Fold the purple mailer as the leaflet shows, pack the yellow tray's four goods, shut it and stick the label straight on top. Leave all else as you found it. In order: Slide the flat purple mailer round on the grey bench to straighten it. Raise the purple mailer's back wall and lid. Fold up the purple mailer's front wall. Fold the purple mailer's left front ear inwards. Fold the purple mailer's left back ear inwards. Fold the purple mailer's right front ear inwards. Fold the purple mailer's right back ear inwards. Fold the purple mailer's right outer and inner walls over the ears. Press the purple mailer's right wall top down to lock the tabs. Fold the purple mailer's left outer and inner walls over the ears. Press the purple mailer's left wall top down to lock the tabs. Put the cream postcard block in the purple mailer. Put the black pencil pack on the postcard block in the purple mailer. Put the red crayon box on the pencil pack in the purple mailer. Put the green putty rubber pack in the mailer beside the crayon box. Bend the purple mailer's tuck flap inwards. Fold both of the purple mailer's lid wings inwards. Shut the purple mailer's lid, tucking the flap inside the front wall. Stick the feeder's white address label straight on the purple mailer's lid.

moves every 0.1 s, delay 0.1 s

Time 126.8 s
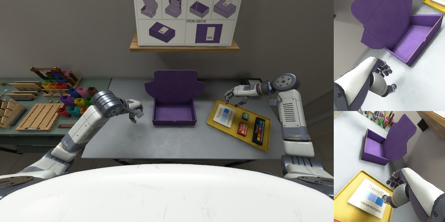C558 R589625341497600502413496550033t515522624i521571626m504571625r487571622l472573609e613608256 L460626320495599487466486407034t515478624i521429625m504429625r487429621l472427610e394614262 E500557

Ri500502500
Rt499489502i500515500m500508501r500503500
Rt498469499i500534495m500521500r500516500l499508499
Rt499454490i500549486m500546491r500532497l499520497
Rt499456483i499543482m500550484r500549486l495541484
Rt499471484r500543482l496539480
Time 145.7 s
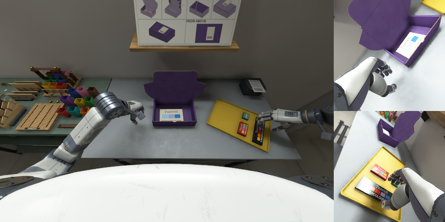C558 R634639312498600501415498552062t515508624i521586625m504586625r487586622l472588609e640546237 L462626318495599487466486407034t515478624i521429625m504429625r487429621l472427610e395615262 E500557

hold
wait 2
R500500500
hold
L501500499
hold
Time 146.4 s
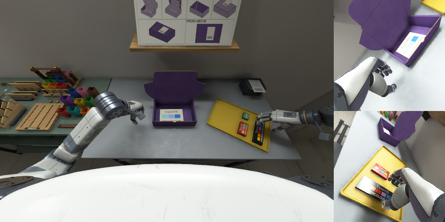C558 R635640312499600501415498552062t515508624i521586625m504586625r487586622l472588609e640547238 L462626318495599487466486407034t515478624i521429625m504429625r487429621l472427610e395615262 E500557

L500500500
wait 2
R499505497500499500500
R496514494500498500500
R495520493500497500500
R495522494
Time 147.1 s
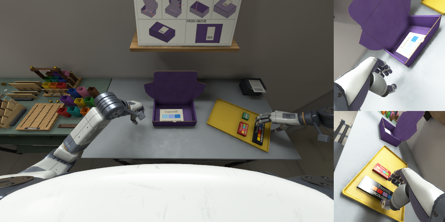C558 R634642311499600501414498551062t515508624i521586625m504586625r487586622l472588609e640548238 L462626318495599487466486407034t515478624i521429625m504429625r487429621l472427610e395615262 E500557

R497520496500499500500
R499518498
R500513500
R500506500
hold
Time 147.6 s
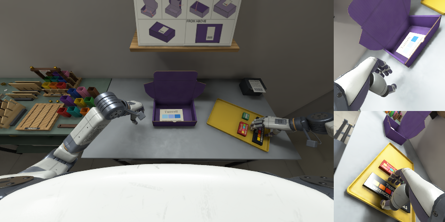C558 R633652309499600501413498549062t515508624i521586625m504586625r487586622l472588609e640553240 L462626318495599487466486407034t515478624i521429625m504429625r487429621l472427610e395615262 E500557

hold
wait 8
Re499501500
Re499501500
Re499501500
Re499514490
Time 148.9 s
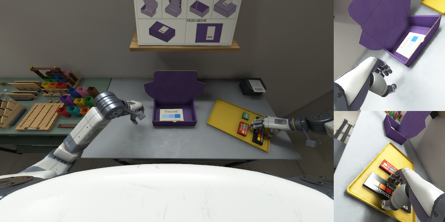C558 R633652309499600501413498549062t515508624i521586625m504586625r487586622l472588609e640553240 L462626318495599487466486407034t515478624i521429625m504429625r487429621l472427610e395615262 E500557

Re499523484
Re497532476
Re495541469
Re492548465
Re489550467
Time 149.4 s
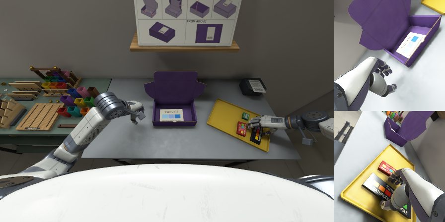C558 R630652311497600501412497547064t515507624i521586625m504586625r487586622l472588609e639560237 L462626318495599487466486407034t515478624i521429625m504429625r487429621l472427610e395615262 E500557

R510500494500502499500t500501500e487547476
Re486541488
Re485538493
Re483538496
Re481538499
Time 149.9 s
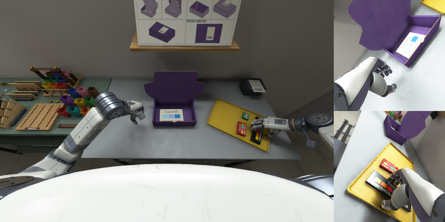C558 R633652309499600501413498549062t515509624i521586625m504586625r487586622l473588609e633582226 L462626318495599487466486407034t515478624i521429625m504429625r487429621l472427610e395615262 E500557

Re479538503
Re477536506
Re481529507 L500500500
hold
hold
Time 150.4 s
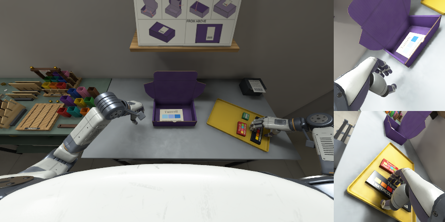C558 R632652309498600501413498549062t515509624i521586625m504586625r487586622l472588609e622601227 L462626318495599487466486407034t515478624i521429625m504429625r487429621l472427610e395615262 E500557

R501500500
hold
hold
Rt500505500i500495500m500495500r500495500l500495500
hold
Rt500505500i500495500m500495500r500495500
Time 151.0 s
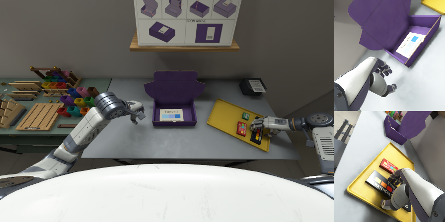C558 R633652309499600501413498549060t515509624i521585625m504585625r487585622l473586610e622601228 L462626318495599487466486407034t515478624i521429625m504429625r487429621l472427610e395615262 E500557

Rt500504500i500495500m500495500r500495500l500496500
Rt500504500i500495500m500495500r500495500l500496500
Rt500504500i500495500m500496500r500495500l500496500
Rt500504500i500495500m500496500r500495500l500496500
Rt500499500i501500500m500495500r500495500l500496500
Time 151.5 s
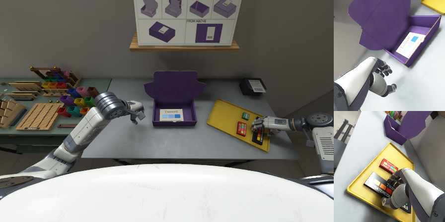C558 R633652309499600501413498549046t515515624i521577625m504577625r488577622l473579609e622601228 L462626318495599487466486407034t515478624i521429625m504429625r487429621l472427610e395615262 E500557

Rt500501500i501500500m500501500l500495500
Rt500507499i500498500m500501500r500499500
Rt500513499i500495500m500500499r500499500
Rt500513498i499494499m500497499r500497499
Rt500511499
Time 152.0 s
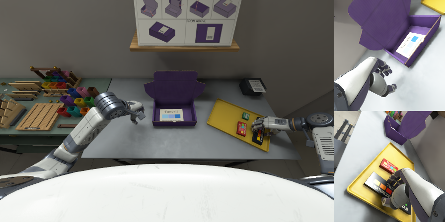C558 R633652309499600501413498549045t516516624i521576625m504576625r487574622l473573609e622601228 L462626318495599487466486407034t515478624i521429625m504429625r487429621l472427610e395615262 E500557

Rt500512499i500492499m500496500l500498500
Rt500512498
hold
R500501500
hold
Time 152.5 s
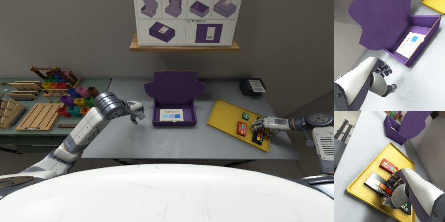C558 R633652309499600501413498549043t516517624i521575626m504575625r487573622l473571609e622601228 L462626318495599487466486407034t515478624i521429625m504429625r487429621l472427610e395615262 E500557

R500499500
R500493500
R500485500
R500474500500501500500
R500466500500504500500
R499461500500511500500
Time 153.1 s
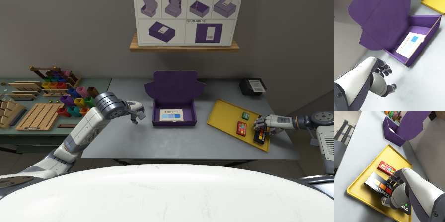C558 R632646309499600501413498549043t516517624i521575626m504575625r487573622l473571609e623600227 L462626318495599487466486407034t515478624i521429625m504429625r487429621l472427610e395615262 E500557

R494461501500516500500
R481468505500517500500
R467478510500516500500
R456489515500513500500
R449496517500511501500t499512498
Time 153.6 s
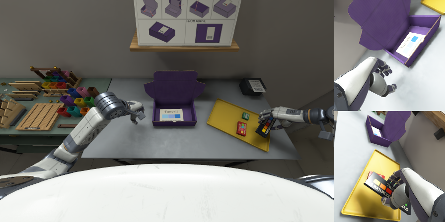C558 R625629311499600501428499569043t516517624i521575626m504575625r487573622l473571609e622599222 L462626318495599487466486407034t515478624i521429625m504429625r487429621l472427610e395615262 E500557

R446499517500510501500
R446499517500509500500
R447499517500509500500e492512513
R447499517500509501500e490514516
R446499517501510501500e489515520
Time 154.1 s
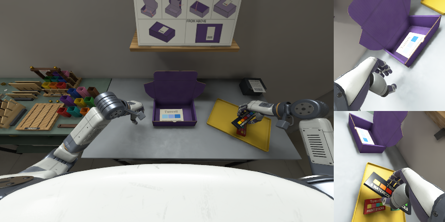C558 R598628320500600501441499581043t516516624i521575626m504574625r487573622l473571609e618605225 L462626318495599487466486407034t515478624i521429625m504429625r487429621l472427610e395615262 E500557

R446499517501510500500e488515524
R446499516500509500500e484518529
R445500515500509501500e478520531
R446501513500510501500e472522531
R444501512500511500500
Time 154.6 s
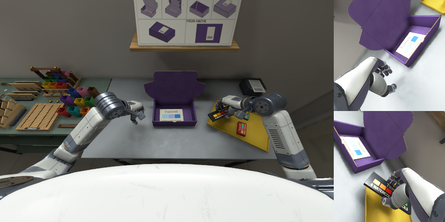C558 R570628329500600501456499590043t515516624i521575626m504574625r487573622l473571609e611613239 L462626318495599487466486407034t515478624i521429625m504429625r487429621l472427610e395615262 E500557

R445501509500511500500
R445502508501511500500
R444503507501512500500
R445502506500512500500
R445502506500511500500
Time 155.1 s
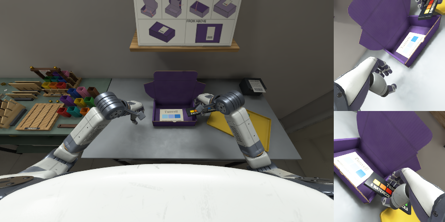C558 R541629334500600501475499597043t515516624i521575626m504574625r487573622l473571609e591624254 L462626318495599487466486407034t515478624i521429625m504429625r487429621l472427610e395615262 E500557

R445503506500511500500
R445503506500511500500e456503524
R449502506500510500500e471495529
R459502505501509500500e481492527
R472502504501506500500e484495517
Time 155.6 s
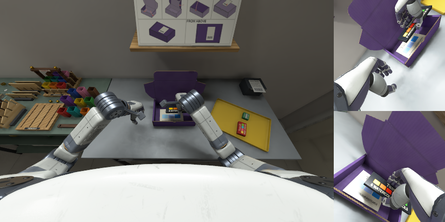C558 R513630337500600501495499600043t515516624i521575626m504574625r487573622l473571609e568627268 L462626318495599487466486407034t515478624i521429625m504429625r487429621l472427610e395615262 E500557

R486501501500503501500
hold
hold
hold
R501510501
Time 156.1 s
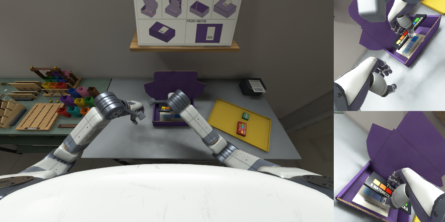C558 R505630338500600502501498600043t515516624i521575626m504574625r487573622l473571609e564626272 L462626318495599487466486407034t515478624i521429625m504429625r487429621l472427610e395615262 E500557

R500521501
R500529500e510502491
R500530499e517498497
R500526500e515498498
R500521500500500500500e508500496
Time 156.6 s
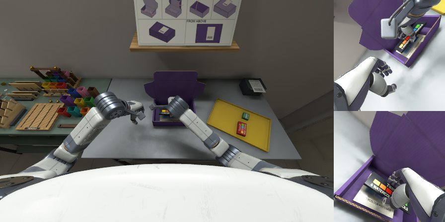C558 R505641338500600502501498600043t515516624i521575626m504574625r487573622l473571609e568627269 L462626318495599487466486407034t515478624i521429625m504429625r487429621l472427610e395615262 E500557

R500517500
R500514500
R500509500
hold
hold
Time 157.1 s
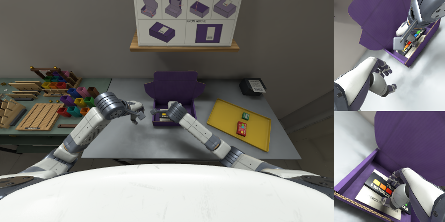C558 R505649338500600502501498600043t515516624i521575626m504574625r487573622l473571609e570627267 L462626318495599487466486407034t515478624i521429625m504429625r487429621l472427610e395615262 E500557

Rt499509499i500495499m500498499r501499500
Rt500503500i500498500m500499500r500499500
Rt500499500i500501500m500501500r500501500l500501500
Rt500497500i500503500m500503500r500503500l500504500
R500500500t500495500i500505500m500505500r500505500l500506500
Rt500493500i500509500m500508500r500510500l500511500
Rt499493500i500506500l500509500
Rt499498500
